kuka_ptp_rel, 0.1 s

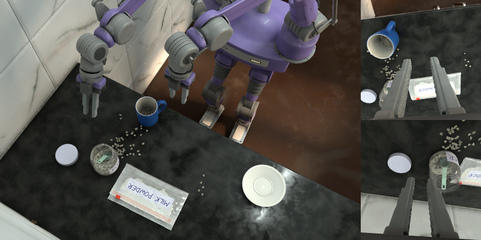R joints 13 31 97 11 62 -24, 674 -297 185, 43 6 -90, -13 99 0, 19. L joints -25 24 85 -3 83 24, 517 -58 251, 6 0 -100, 2 100 0, 30. Torso joints 329. Camera 1043 224 1346, -38 -20 -90, -49 87 1

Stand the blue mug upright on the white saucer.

R: PTP_REL {A1 1.73, A2 -1.29, A3 -0.81, A4 0.87, A5 0.40, A6 -1.90}
L: PTP_REL {A1 -1.71, A2 1.87, A3 1.07, A4 -0.24, A5 0.02, A6 1.45}
